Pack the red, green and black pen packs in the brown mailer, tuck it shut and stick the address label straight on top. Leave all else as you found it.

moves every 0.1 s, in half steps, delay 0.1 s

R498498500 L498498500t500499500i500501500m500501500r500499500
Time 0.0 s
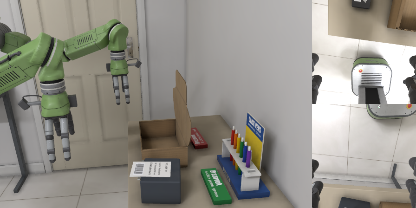C521 R432593422500600500480500598126t518426647i518574647m482574647r482426647e358552423 L462593521500600500520500402126t518574647i518426647m482426647r482574647e386545520

R508494503 L498494504500490500500t500497501i500505502m500505502r500495502
R525490506e528488500 L501488508498478500500t500488504i500518505m500518505r500481505
R539486507e540482500 L503484512496468498500t500495500i500504500m500504500r500496500e504494504
R549484508 L505482512496464498500i500500498m500500498r500500498e511500507
R561480511 L503482512496464500500i500496497m500496497r500504497e513500507
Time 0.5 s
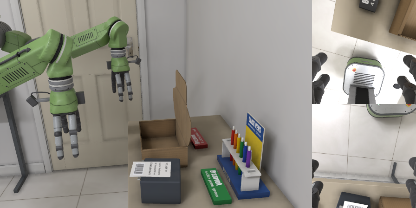C521 R439590423499600500480500598126t518426647i518574647m482574647r482426647e364550423 L462590522501600498538498407114t518566648i518436649m482436649r482563649e386544521

R573474514 L503480512496466500500t500499499i500500498m500500498r500500498e511496507
R586468517e587470504 L503480512498466500500t500496499i500503499m500503499r500497499e511492507
R594466516500502498500e595466506 L503480512498464500500t500494500i500504500m500504500r500496500e511492507
R598466516e599468507 L503480512496464500500i500505500m500505500r500495500e511492509
R598466518e599466507 L503482512496464500500t500497500i500505500m500505500r500495500e509492509
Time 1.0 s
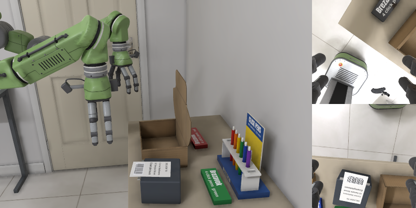C521 R462583427499600500481500598126t518426647i518574647m482574647r482426647e386543424 L464585525502600495567496426110t518563647i518437647m482437647r482563647e388543523

R598464520e595458510 L503482512496466502500t500498500i500505500m500505500r500495500
R598464518e597456510 L503480512496466502500t500498500i500505500m500505500r500495500e510490505
R594468516 L503480512496464502500t500493500i500505500m500505500r500495500
R586470515 L501482512496464502500t500497500i500505500m500505500r500495500
R569474512 L501480514496466500500t500493500i500505500m500505500r500495500
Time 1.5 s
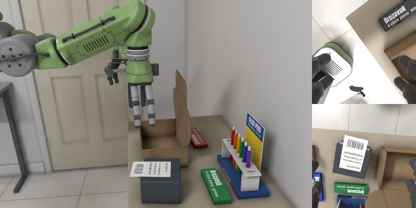C521 R489575432499600500481500598126t518426647i518574647m482574647r482426647e412531427 L466580528502600492588495453096t518556647i518444647m482444647r482555647e391541525

R547480510 L501482512496466502500t500498500i500505500m500505500r500495500
R527488506500502496500 L501480512494464503500t500493500i500505500m500505500r500495500e513482509
Re510496501 L501480512494464503500t500493500i500505500m500505500r500495500e509476509
L501480512496466502500t500491500i500505500m500505500r500495500
L503480512496466502500i500505500m500505500r500495500
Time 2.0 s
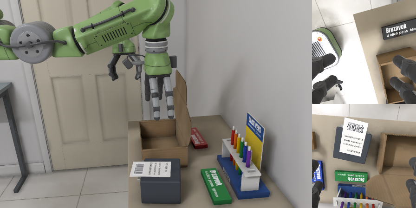C521 R499571433500600500482500598126t518426647i518574647m482574647r482426647e423524428 L467575532503599489599495485081t518548647i518451646m482451646r482548647e392538528

L503482512496464504500t500494500i500505500m500505500r500495500
R498498500 L503482512496464504500t500495500i500505500m500505500r500495500
L503482512494466503500t500494500i500505500m500505500r500495500
L503482512496468502500i500505500m500505500r500495500
L501486506496478502500t500499500i500503500m500503500r500497500
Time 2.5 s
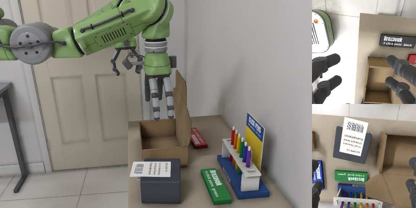C521 R499571433500600500482500598126t518426647i518574647m482574647r482426647e423524428 L469571535504599486598499519064t518539647i518458646m482458646r482541647e394536530

L496492502498492502500t500491499i500514499m500514499r500486499
Lt500499500i500502500m500502500r500498500
L498498500500500500500t500501500
hold
hold
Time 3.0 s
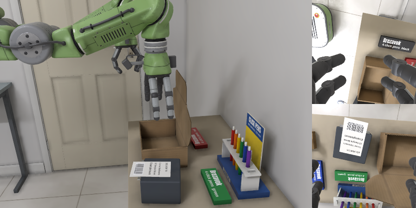C521 R499571433500600500482500598126t518426647i518574647m482574647r482426647e423524428 L469570535504599485597500526057t518536647i518464646m482464646r482536646e395534531

hold
L494496501
R494496501
L494496501
hold
hold
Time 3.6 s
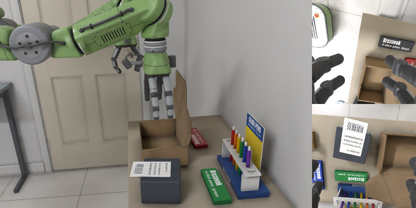C521 R499571433500600500482500598126t518426647i518574647m482574647r482426647e423524428 L469569535504599485597500526059t518537647i518463646m482463646r482537646e395534531

hold
B503500499
B510498496
B520496492
B529494489
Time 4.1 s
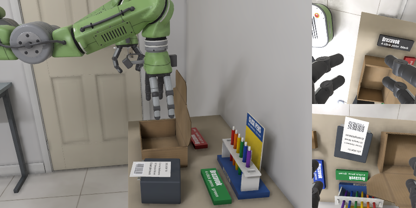C521 R500570432501600500483501598126t518426647i518574647m482574647r482426647e424524428 L471569535504599485597500525059t518537647i518463646m482463646r482537646e397534531

L508504497 B536493486
R506504497 B541492484
B544492484
B544492484
B541492484
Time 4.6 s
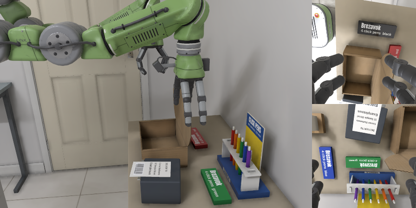C521 R522572422500600500488500599126t518426647i518574647m482574647r482426647e443524423 L498570526503599485598501519059t518537647i518463646m482463646r482537646e421534527

B535493486
B528495489
B520497492
B511498495
hold
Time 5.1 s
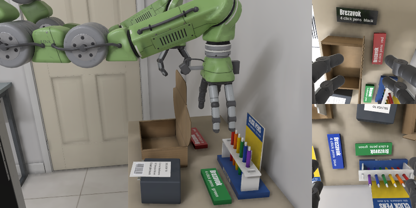C521 R536572414500600500493500600126t518426647i518574647m482574647r482426647e458525417 L517570518502599485599501515059t518537647i518463646m482463646r482537646e441534523

hold
hold
hold
hold
hold
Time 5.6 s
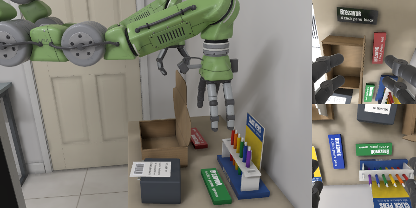C521 R534571414500600500493500600126t518426647i518574647m482574647r482426647e459525417 L516569518502599484599500515059t518537647i518463646m482463646r482537646e442534522

hold
hold
hold
hold
R496504501e506506501 L496506501e506506501
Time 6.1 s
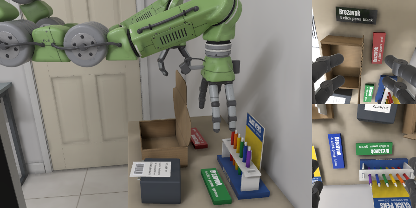C521 R535571414500600500493500600126t518426647i518574647m482574647r482426647e459525417 L516569518502599485599500515059t518537647i518463646m482463646r482537646e442534522

R498520500e506518501 L498520500e506520501
R500534500e504532501 L500534500e504534501
R500544500e504542499 L500544500e504544501
R498552500e502548500 L498552500e502550500
R496550501e502548500 L496548501e502548500
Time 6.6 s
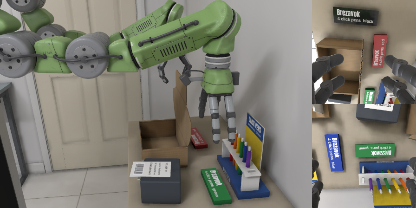C521 R535580414500600500493500600126t518426647i518574647m482574647r482426647e459531417 L517578518502599485599500515059t518537647i518463646m482463646r482537646e443541522

R494544501e502544500 L494544501e502546502
R496542501e504542499 L496542501e504544501
R496540501e504542501 L496542501e504542501
R498538500e504540499 L498540500e504542501
R498540500e504540499 L498540500e504542501
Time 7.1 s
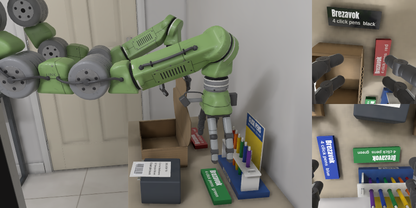C521 R535593414500600500493500600126t518426647i518574647m482574647r482426647e459545417 L516591518502599484599500515059t518537647i518463646m482463646r482537646e442555522

R498540498e504540499 L498538500e504540499
R496532499e504536499 L496532501e504534501
R496516501e504524501 L496518501e504524501
R496504501
hold
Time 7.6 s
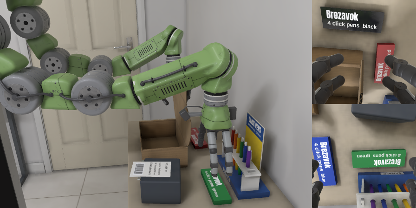C521 R535601414500600500493500600126t518426647i518574647m482574647r482426647e459555417 L516600518502599484599500515059t518537647i518463646m482463646r482537646e442564522

hold
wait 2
Rt500499499i500501499m500501499r500499499
Rt500493496i500508496m500508496r500492496
Rt500483490i500518491m500518491r500482491
Rt500477484i500524485m500524485r500476485
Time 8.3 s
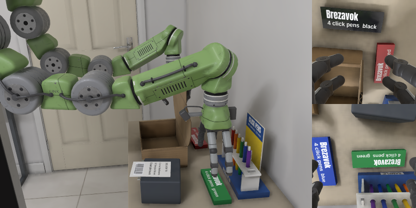C521 R535601414500600500493500600126t518424645i518575646m482575646r482425646e459555417 L516599519502599485599500515059t518537647i518463646m482463646r482537646e443564522

Rt500480484i500521485m500521485r500479485
hold
hold
Rt500499499
hold
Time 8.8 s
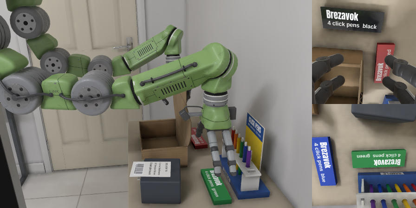C521 R535601414500600500493500600126t518400627i518600630m482600630r482400630e459555417 L516599519502599485599500515059t518537647i518463646m482463646r482537646e443565522

R501504504t500501501i500498501m500498501r500502501 L497502505
R506516511t500504503i500494504m500494504r500506504 L496508519
R510528518i500496502m500496502r500504502 L497516537
R509538525t500506504i500491506m500491506r500509506 L501528555
R508544529t500501501i500499500m500499500r500501500 L515534564
R506544531t500504504i500498501m500498501r500502501 L541536561
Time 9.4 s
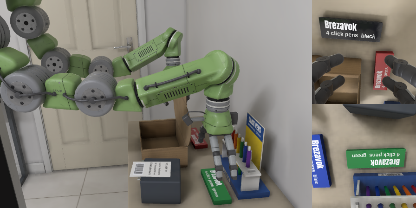C521 R537608417500600500493500600126t518404630i518595633m482595633r482405633e461556418 L517603526502599484599500515059t518537647i518463646m482463646r482537646e443566526

R506542529i500498501m500498501r500502501 L564534542
R504536522t500504504 L577530509
R501526516t500504502i500493504m500493504r500507504 L573524469
Rt500501501i500499501m500499501r500501501 L549518431
R496500499t500501501 L521514412
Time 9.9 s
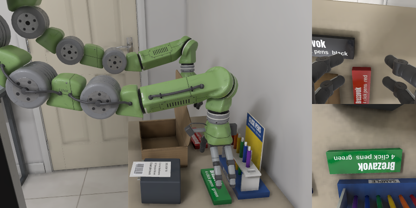C521 R539618424500600499493501600126t518409635i518590636m482590636r482410636e462560422 L534613533501599484599502514059t518537647i518462646m482462646r482537646e456557530

L498510411
L487508425
L487506447
L492504469
R498498502 L495502485
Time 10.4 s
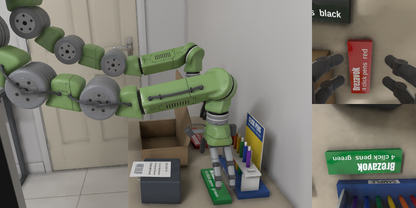C521 R539619424500600500493500600126t518410636i518590636m482590636r482410636e461560422 L535616512502599485599500515059t518537647i518462646m482462646r482537646e456559520

L495500497
hold
Le500488500
hold
hold
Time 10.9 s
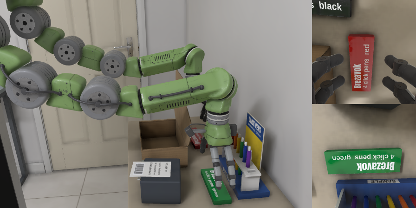C521 R539619425500600500493500600126t518410636i518590636m482590636r482410636e462560422 L535617510502599485599500515059t518537647i518462646m482462646r482537646e456559519

hold
R498516498 L494516499500498500500
R498536498500498500500 L492536500
R498548498 L492548500
R496550501t500503503i500496503m500496503r500504503 L494548499t500497500i500503500m500503500r500497500
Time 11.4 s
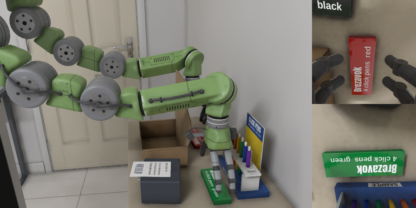C521 R539623424500600500492500600126t518410636i518590636m482590636r482410636e462561422 L534621510502599485599500516059t518537647i518462646m482462646r482537646e455560519

R496544501t500505504i500494504m500494504r500506504 L494544499500498498500t500498500
R496534501t500506504i500494504m500494504r500506504 L496534501t500494499i500509499m500509499r500491499
R496516501t500505502i500493503m500493503r500507503 L496518501t500499500i500501500m500501500r500499500
Rt500502501i500498501m500498501r500502501 Lt500495499i500506499m500506499r500494499
Rt500503502i500495503m500495503r500505503 Lt500500501i500499501m500499501r500501501
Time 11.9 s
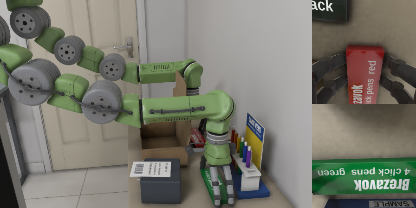C521 R539633424500600500492500600126t518415640i518585640m482585640r482415640e462563422 L534631510503599484599500517050t518533646i518467646m482468646r482532646e455562519

Rt500507503i500490505m500490505r500511505 Lt500498500i500502500m500502500r500498500
Rt500510504i500484506m500484506r500516506 Lt500498500i500503500m500504500r500497500
R498500498m500485506r500515506 Lt500493499i500509499m500510498r500490498
Lt500490498i500515497m500515497r500485497
R496498501i500487505r500514506 L498498500t500490498i500515497m500515497r500485497
R496484501 L498486500
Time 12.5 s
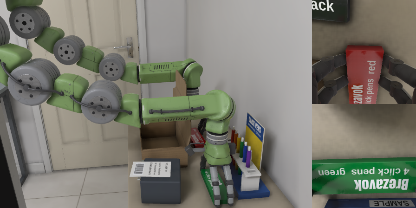C521 R539633424500600500492500600126t518418641i518581641m482582641r482418641e462563422 L534631510503599485599500517045t518531646i518470646m482469646r482530646e455562519

R498466500i500488505 L496468501
R498448498 L496448501
R494440499 L496436501
R496446501 L496446501
R496462501 L496462501
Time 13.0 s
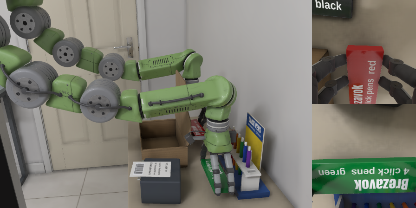C521 R540622424501600500492500600126t518418641i518581641m482581642r482418641e461562422 L534620510503599485599499517045t518531647i518470646m482470646r482530646e454562519

R498480500 L498480500
R498492500
hold
hold
L498496519
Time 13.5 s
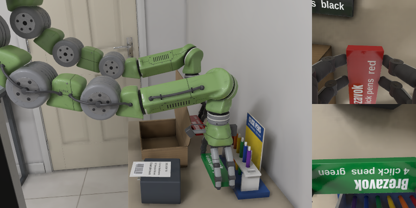C521 R540619424500600500492500600126t518418641i518581641m482581642r482418641e462560422 L534617510503599485599500516045t518531647i518470646m482470646r482530646e455560519

L498494541
L499496567500502500500
L497496588
L483498597
L460500596
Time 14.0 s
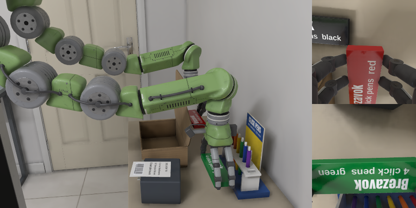C521 R540619424500600500492500600126t518418641i518581641m482581642r482418641e462560422 L534616527503599484599500516045t518531647i518470646m482470646r482530646e456558525

L435500584
L416500570500502500500
L402494552
L398484533500502502500
L403470503
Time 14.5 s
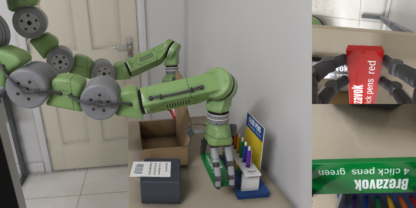C521 R539619424500600500492500600126t518418641i518581641m482581642r482418641e462560422 L514616546503599484599499515045t518531646i518470646m482470646r482530646e442570534

L409458471500502502500
L427454439500504502500
L446458415
L468466400501504504500
L482476391
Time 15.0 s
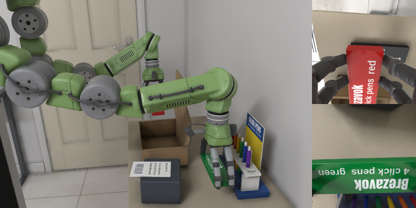C521 R539619424500600500492500600126t518418641i518581641m482581642r482418641e462560422 L495605533503599485599499513045t518531647i518470646m482470646r482530646e423572528

L494490389498504502500
L504502389
Rm500488505 L515512391498502500500
L520520396498502500500
L520534406
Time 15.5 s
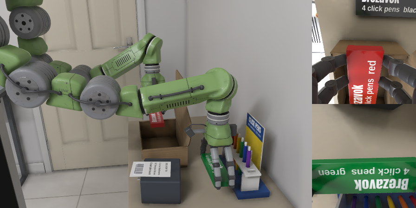C521 R539619424500600500492500600126t518418641i518581641m482582641r482418641e462560422 L495605506502599485599500510045t518531647i518470646m482470646r482530646e423573517

L518550419498502498500
L509568451
L501578485
L498568500
L496550503
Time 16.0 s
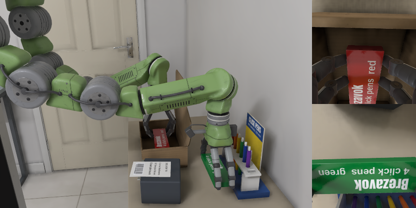C521 R540619424500600500492500600126t518418641i518581641m482582641r482418641e462560422 L499623489501599485600501509045t518531647i518470646m482470646r482530646e426583511

L498534502
L498524502t500493499i500510498m500510498r500489498
L498512500t500498499i500503499m500504499r500496499
Lt500501500i500499500m500499500r500501500
Lt500501500i500499500m500499500r500501500
